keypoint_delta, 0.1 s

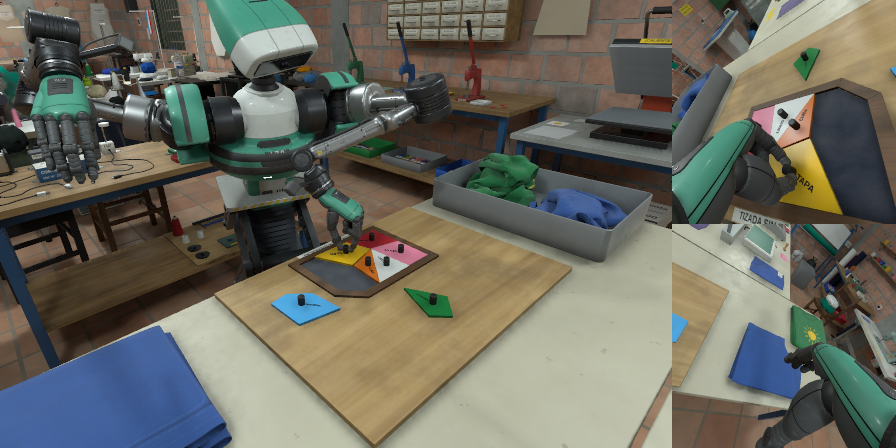R -406 197 650, 0 100 0, 38 0 -92, 96, tips 15 -12 123, 21 106 124, 4 106 125, -13 107 122, -28 104 102. L 8 475 839, 0 100 -1, -95 0 32, 3, tips 15 -34 124, 16 -58 125, 6 -45 63, -10 -43 55, -22 -42 51. Camera 511, -1 44 90, 100 3 0

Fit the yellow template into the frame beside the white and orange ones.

R500500500 L500502501496499501505499498t500501500i500499500m500500500r500500500l500500500
